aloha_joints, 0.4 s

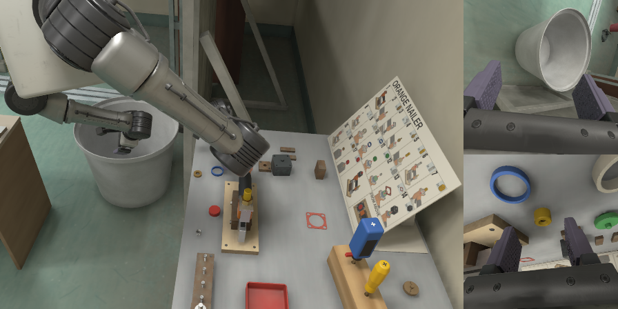R joints 44 17 -95 83 27 -82 126, 432 -78 54, 26 -26 -93, 71 70 0, 58. L joints -23 -4 -14 91 -44 -97 2, 161 236 -12, -25 65 -72, 38 75 54, 94. Torso joints 535. Base. Camera -57 -832 891, 40 62 -67, 87 -48 8
[-0.405, -0.066, -0.237, 1.584, -0.767, -1.687, 0.029, 1.00, 0.770, 0.304, -1.655, 1.457, 0.477, -1.428, 2.207, 0.62, 0.535, 0.000, 0.000, 0.000]

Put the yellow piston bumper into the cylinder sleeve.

[-0.405, -0.067, -0.237, 1.584, -0.767, -1.687, 0.029, 1.00, 0.765, 0.305, -1.655, 1.449, 0.470, -1.418, 2.205, 0.62, 0.535, 0.000, 0.000, 0.000]
